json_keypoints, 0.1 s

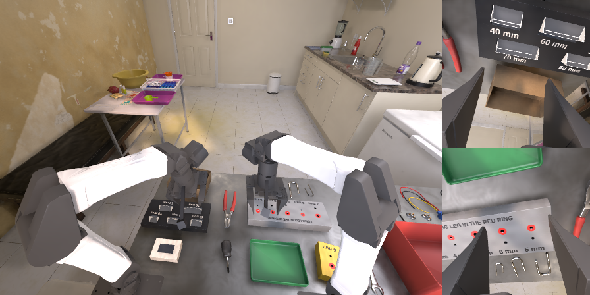R 273 -110 121, -6 -7 -100, -1 100 -7, 75. L 288 156 112, 33 0 -94, 0 100 -1, 75. Camera -74 8 658, 78 7 -62, 9 -100 0
{"right": {"points": [279.9, -100.7, 240.0, 272.9, -156.9, 124.0, 272.3, -62.1, 117.1]}, "left": {"points": [248.0, 156.9, 225.0, 287.4, 203.9, 111.5, 287.7, 108.9, 112.0]}}

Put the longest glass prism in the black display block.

{"done": true}
